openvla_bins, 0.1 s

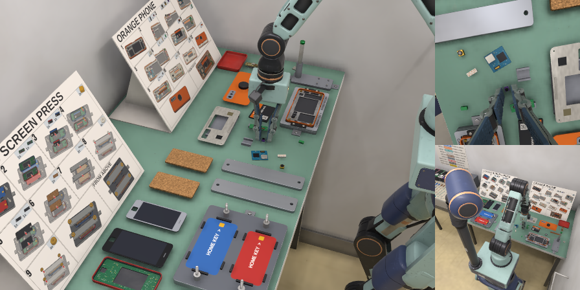R 126 -33 1453, -2 76 65, -97 -17 17, 18. Base. Camera 933, 2 -76 -64

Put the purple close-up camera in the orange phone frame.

128 128 128 128 128 128 13 128 128 128
